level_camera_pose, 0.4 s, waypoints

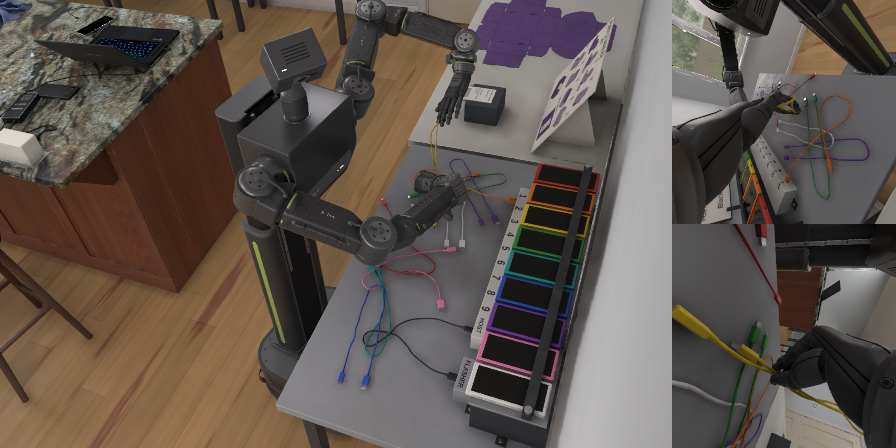R 128 1314 1409, 27 67 69, -93 0 36, 0, tips 13 30 106, 19 41 105, 3 41 106, -10 39 103, -24 43 92. L 231 1175 1565, 25 94 -24, 69 0 72, 25, tips 46 -87 63, 22 -121 82, 4 -129 86, -15 -121 82, -34 -103 72. Base. Camera 1370, -8 71 70, 99 11 0
R532828602527567569407500536000t500500500i500500500m500500500r500500500l500500500 L558794641525594476569500572025t500500500i500500500m500500500r500500500l500500500 B500500500

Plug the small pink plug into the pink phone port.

Rt503529487i497486493m501491495r500499500l501496500 Lt499500500
